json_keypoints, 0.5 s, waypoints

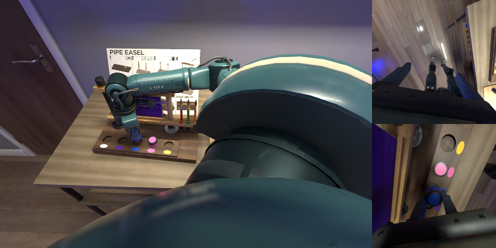R 452 -282 104, -1 1 -100, -85 53 1, 35. L 376 180 336, 0 0 -100, 0 -100 0, 110. Base. Head -56 48. Camera 74 -65 593, 37 -55 -74, -83 -56 0
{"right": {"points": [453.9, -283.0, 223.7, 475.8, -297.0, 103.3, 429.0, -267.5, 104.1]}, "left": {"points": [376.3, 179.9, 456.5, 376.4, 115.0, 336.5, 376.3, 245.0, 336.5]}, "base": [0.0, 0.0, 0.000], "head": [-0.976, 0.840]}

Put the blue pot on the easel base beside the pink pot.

{"right": {"points": [456.6, -280.6, 209.0, 464.7, -285.3, 89.0, 447.8, -274.7, 89.0]}, "left": {"points": [376.1, 179.9, 456.4, 376.2, 114.9, 336.4, 376.0, 244.8, 336.3]}}
